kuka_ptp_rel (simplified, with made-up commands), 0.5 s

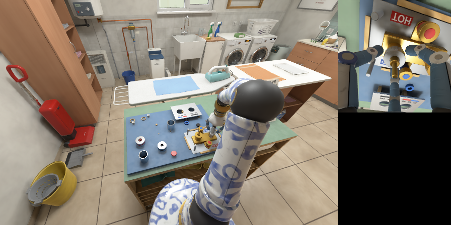R joints 42 22 10 108 -5 50 -106, 414 -241 82, 0 0 -100, 24 97 0, 45, tips 0 -31 146, 26 15 146, -26 15 146. Torso joints 506. Base. Camera 20 130 685, 71 -18 -68, -25 -97 0

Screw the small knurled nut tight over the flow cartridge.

PTP_REL {A1 7.15, A2 0.83, A3 8.90, A4 -0.08, A5 -4.79, A6 0.38, A7 -41.15}
GRIP(22.4)
SET_thumb({thumb_x 0.0, thumb_y 5.9, thumb_z 0.0})
SET_index({index_x -6.2, index_y -3.0, index_z 0.1})
SET_middle({middle_x 6.2, middle_y -3.1, middle_z 0.1})
